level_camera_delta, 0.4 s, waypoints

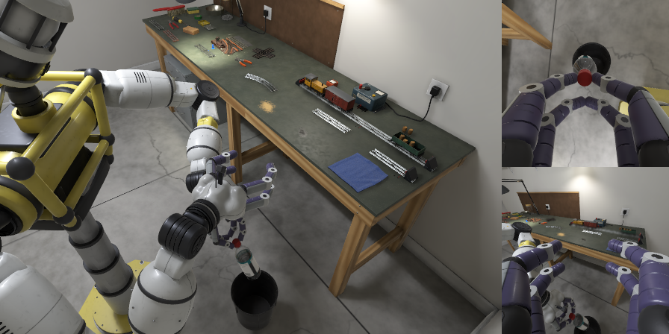R -8 709 718, 45 21 87, 89 0 -46, 101, tips 30 -63 234, 29 63 235, -29 63 234, -29 -63 234. L -95 1256 830, 35 92 -18, -74 15 -65, 27, tips 30 25 235, 29 -28 234, -29 -10 228, -29 10 229. Camera 1858, 0 70 72, 100 1 0

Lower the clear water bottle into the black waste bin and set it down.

R500500500500500500501i500500500m500500501r500500500 L487542488498501499485t500474489i499538483m500518491r500482492
